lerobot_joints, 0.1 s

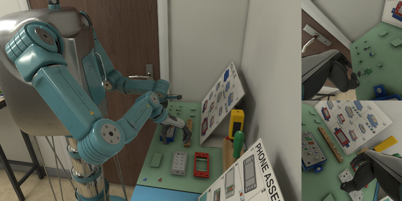R joints 38 31 -73 106 9 -74 69, 423 -97 71, 0 0 -100, 100 8 0, 64, tips 15 7 124, 21 86 125, 4 86 125. L joints 19 2 -30 81 -25 -112 112, 402 207 29, 0 2 -100, 1 -100 -2, 9, tips 17 -30 106, 18 -64 107, 6 -44 74. Torso joints 459. Base. Camera 328 -820 624, 1 89 -45, 100 -4 -6
{"right_j1.pos": 38.1, "right_j2.pos": 30.9, "right_j3.pos": -72.8, "right_j4.pos": 106.1, "right_j5.pos": 9.0, "right_j6.pos": -73.7, "right_j7.pos": 69.1, "right_grip.pos": 67, "right_thumb_x.pos": 15.1, "right_thumb_y.pos": 7.0, "right_thumb_z.pos": 124.5, "right_index_x.pos": 21.3, "right_index_y.pos": 86.2, "right_index_z.pos": 125.4, "right_middle_x.pos": 3.9, "right_middle_y.pos": 86.3, "right_middle_z.pos": 125.3, "left_j1.pos": 18.7, "left_j2.pos": 1.6, "left_j3.pos": -30.5, "left_j4.pos": 81.2, "left_j5.pos": -25.2, "left_j6.pos": -112.0, "left_j7.pos": 112.0, "left_grip.pos": 10, "left_thumb_x.pos": 17.5, "left_thumb_y.pos": -29.6, "left_thumb_z.pos": 106.4, "left_index_x.pos": 17.6, "left_index_y.pos": -64.5, "left_index_z.pos": 107.5, "left_middle_x.pos": 6.1, "left_middle_y.pos": -43.6, "left_middle_z.pos": 74.1, "t1.pos": 459.1, "forward.pos": 0.0, "left.pos": 0.0, "turn_left.pos": 0.0}

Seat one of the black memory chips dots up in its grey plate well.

{"right_j1.pos": 38.0, "right_j2.pos": 30.8, "right_j3.pos": -72.8, "right_j4.pos": 106.2, "right_j5.pos": 9.0, "right_j6.pos": -73.7, "right_j7.pos": 69.1, "right_grip.pos": 67, "right_thumb_x.pos": 15.2, "right_thumb_y.pos": 6.4, "right_thumb_z.pos": 124.5, "right_index_x.pos": 21.3, "right_index_y.pos": 86.4, "right_index_z.pos": 125.4, "right_middle_x.pos": 3.9, "right_middle_y.pos": 85.8, "right_middle_z.pos": 125.3, "left_j1.pos": 15.2, "left_j2.pos": 8.0, "left_j3.pos": -35.7, "left_j4.pos": 89.8, "left_j5.pos": -23.3, "left_j6.pos": -105.6, "left_j7.pos": 100.8, "left_grip.pos": 10, "left_thumb_x.pos": 17.4, "left_thumb_y.pos": -29.4, "left_thumb_z.pos": 105.6, "left_index_x.pos": 17.1, "left_index_y.pos": -64.2, "left_index_z.pos": 107.3, "left_middle_x.pos": 6.1, "left_middle_y.pos": -43.4, "left_middle_z.pos": 73.6, "t1.pos": 459.1, "forward.pos": 0.0, "left.pos": 0.0, "turn_left.pos": 0.0}
